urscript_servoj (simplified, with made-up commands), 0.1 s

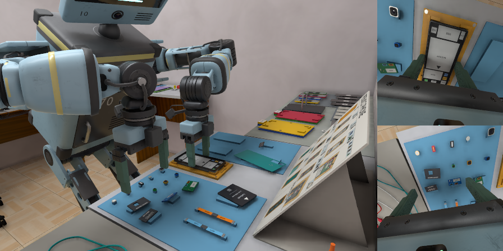R joints 128 49 -96 111 92 -87 62, 490 -225 835, 0 0 -100, -1 100 0, 110. L joints 128 12 -105 95 -87 75 -97, 481 0 781, 1 0 -100, 0 100 0, 68. Torso joints 310. Base. Camera 855 -558 1098, -56 77 -31, 82 58 -5
right: servoj([2.2314, 0.8543, -1.6721, 1.9442, 1.6059, -1.5098, 1.0756])
right: rq_move(0)
left: servoj([2.2419, 0.2042, -1.8410, 1.6657, -1.5130, 1.3128, -1.7001])
left: rq_move(98)
set_torso([0.310])
set_base([0.000, 0.000, 0.0000])

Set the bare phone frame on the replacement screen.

left: servoj([2.2407, 0.2055, -1.8421, 1.6680, -1.5149, 1.3115, -1.6979])
left: rq_move(107)
set_base([0.000, 0.000, -0.0001])
